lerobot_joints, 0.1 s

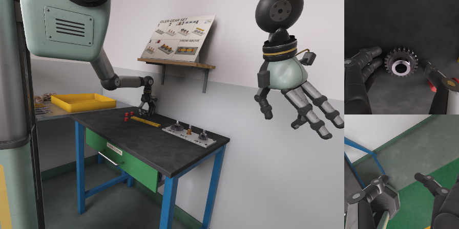R joints 119 87 -115 126 -73 -14 -138, 478 -425 1066, 42 -3 -91, -9 -100 -1, 50, tips 0 -35 145, 23 102 129, 0 33 147, -23 103 129. L joints 26 17 36 64 -33 -94 13, 535 541 808, 1 0 -100, -94 -33 -1, 75, tips 0 47 145, 23 -45 147, 0 -46 146, -23 -46 147. Torso joints 816. Base. Camera 36 -644 1153, 51 82 -25, 86 -49 11
{"right_j1.pos": 118.5, "right_j2.pos": 87.2, "right_j3.pos": -115.0, "right_j4.pos": 126.5, "right_j5.pos": -73.4, "right_j6.pos": -14.1, "right_j7.pos": -137.5, "right_grip.pos": 39, "right_thumb_x.pos": 0.0, "right_thumb_y.pos": -34.6, "right_thumb_z.pos": 144.8, "right_index_x.pos": 23.0, "right_index_y.pos": 102.4, "right_index_z.pos": 129.3, "right_middle_x.pos": 0.0, "right_middle_y.pos": 32.6, "right_middle_z.pos": 146.8, "right_ring_x.pos": -23.0, "right_ring_y.pos": 102.8, "right_ring_z.pos": 128.8, "left_j1.pos": 25.7, "left_j2.pos": 16.9, "left_j3.pos": 36.0, "left_j4.pos": 63.8, "left_j5.pos": -32.7, "left_j6.pos": -94.2, "left_j7.pos": 12.5, "left_grip.pos": 59, "left_thumb_x.pos": 0.0, "left_thumb_y.pos": 47.1, "left_thumb_z.pos": 145.2, "left_index_x.pos": 23.0, "left_index_y.pos": -45.4, "left_index_z.pos": 146.6, "left_middle_x.pos": 0.0, "left_middle_y.pos": -45.5, "left_middle_z.pos": 146.4, "left_ring_x.pos": -23.0, "left_ring_y.pos": -45.6, "left_ring_z.pos": 146.7, "t1.pos": 815.6, "forward.pos": 0.0, "left.pos": 0.0, "turn_left.pos": 0.0}

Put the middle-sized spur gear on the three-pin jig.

{"right_j1.pos": 118.5, "right_j2.pos": 87.2, "right_j3.pos": -115.0, "right_j4.pos": 126.5, "right_j5.pos": -73.4, "right_j6.pos": -14.1, "right_j7.pos": -137.5, "right_grip.pos": 39, "right_thumb_x.pos": 0.0, "right_thumb_y.pos": -34.3, "right_thumb_z.pos": 144.8, "right_index_x.pos": 23.0, "right_index_y.pos": 103.1, "right_index_z.pos": 129.4, "right_middle_x.pos": 0.0, "right_middle_y.pos": 32.5, "right_middle_z.pos": 146.7, "right_ring_x.pos": -23.0, "right_ring_y.pos": 102.7, "right_ring_z.pos": 128.7, "left_j1.pos": 25.6, "left_j2.pos": 17.0, "left_j3.pos": 35.8, "left_j4.pos": 63.5, "left_j5.pos": -32.6, "left_j6.pos": -93.9, "left_j7.pos": 12.6, "left_grip.pos": 60, "left_thumb_x.pos": 0.0, "left_thumb_y.pos": 47.1, "left_thumb_z.pos": 145.1, "left_index_x.pos": 23.0, "left_index_y.pos": -45.0, "left_index_z.pos": 146.6, "left_middle_x.pos": 0.0, "left_middle_y.pos": -44.7, "left_middle_z.pos": 146.4, "left_ring_x.pos": -23.0, "left_ring_y.pos": -45.9, "left_ring_z.pos": 146.7, "t1.pos": 815.6, "forward.pos": 0.0, "left.pos": -0.2, "turn_left.pos": 0.0}
